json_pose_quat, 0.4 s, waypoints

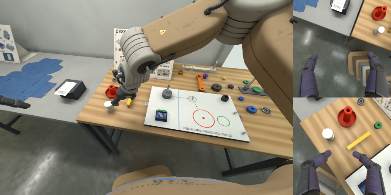R 440 15 936, 40 22 -89, 49 -87 0, 56, tips 0 -37 146, 0 36 146. L 356 357 1079, 30 0 -96, 0 -100 0, 126, tips 0 75 146, 0 -74 147. Base. Head -13 49. Camera 101 -15 1322, 64 -15 -75, -22 -98 0
{"right": {"position": [0.440, 0.015, 0.936], "rotation": [0.057, -0.941, -0.245, -0.225], "gripper": 0.056, "thumb": [0.000, -0.037, 0.146], "index": [0.000, 0.036, 0.146]}, "left": {"position": [0.356, 0.357, 1.079], "rotation": [0.001, 0.989, -0.002, 0.149], "gripper": 0.126, "thumb": [0.000, 0.075, 0.146], "index": [0.000, -0.074, 0.147]}, "base": [0.000, 0.000, 0.000], "head": [-0.222, 0.849]}

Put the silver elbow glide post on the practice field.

{"right": {"position": [0.476, 0.099, 0.936], "rotation": [0.114, -0.872, -0.405, -0.248], "gripper": 0.057, "thumb": [0.000, -0.038, 0.146], "index": [0.000, 0.037, 0.146]}}
